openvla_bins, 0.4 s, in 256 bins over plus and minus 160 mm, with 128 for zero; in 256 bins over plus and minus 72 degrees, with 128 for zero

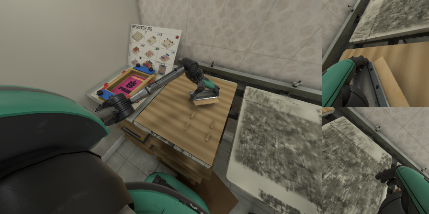R 535 154 260, 11 61 79, 56 -69 46, 96, tips 15 -12 123, 21 106 124, 4 106 125, -13 107 122, -28 104 102. L 231 -50 586, 6 64 77, -99 15 -5, 96, tips 16 25 116, 21 -120 115, 4 -119 118, -13 -119 114, -28 -111 98. Base. Head 33 44. Camera 1278, -6 -63 -77

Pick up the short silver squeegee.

128 128 128 128 128 128 255 128 128 128 128 128 128 128 128 128 128 128 128 128 128 128 122 116 138 125 100 94 255 127 129 128 128 128 128 129 129 129 128 128 128 128 128 128 128 128 128 128 128
